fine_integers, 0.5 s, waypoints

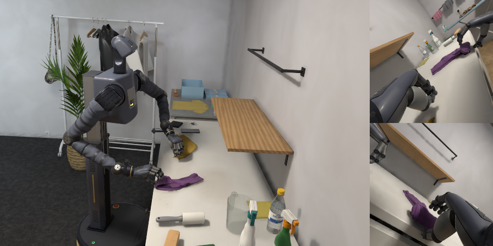R 332 -227 139, 72 13 -68, 67 11 73, 53, tips 16 12 124, 21 79 125, 4 81 125, -13 77 122, -27 79 109. L 379 57 159, 27 -29 -92, -62 68 -40, 0, tips 11 -42 122, 21 -48 125, 3 -51 126, -13 -51 122, -27 -53 109. Base. Camera 684 -1699 1042, -14 93 -35, 98 17 6
33215,-22749,13876,16059,19028,8336,5281,1572,1203,12420,2070,7876,12545,409,8093,12525,-1254,7737,12198,-2731,7942,10930,37866,5745,15939,-10629,27401,-5655,0,1110,-4243,12167,2116,-4842,12501,337,-5086,12570,-1275,-5093,12187,-2743,-5309,10947,0,0,0

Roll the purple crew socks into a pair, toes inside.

33705,-22747,12672,15869,18958,8422,5212,1578,1248,12499,2072,7909,12544,411,8138,12536,-1256,7718,12195,-2703,7917,10914,38134,5706,15757,-10732,27304,-5806,45,1226,-4246,12138,2094,-4734,12506,364,-4904,12471,-1274,-5100,12186,-2748,-5314,10946,0,-2,3
